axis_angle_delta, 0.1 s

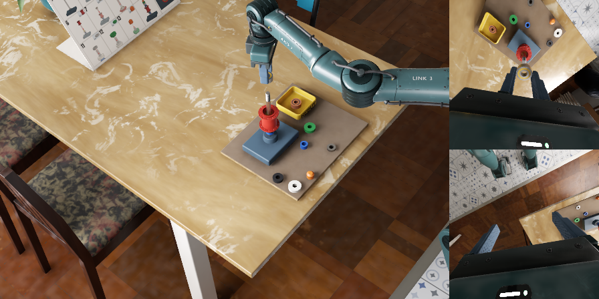R 286 40 364, 0 0 -100, 0 100 0, 110. L 568 478 295, 0 0 -100, -61 79 0, 31. Camera -449 1240 1573, 54 -32 -78, -60 -79 -9

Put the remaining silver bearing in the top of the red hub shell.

right position: 0.0 0.0 0.0
left position: 0.0 0.0 -0.7; rotation: 0.95 -0.14 0.28 0.1; gripper: 0.0
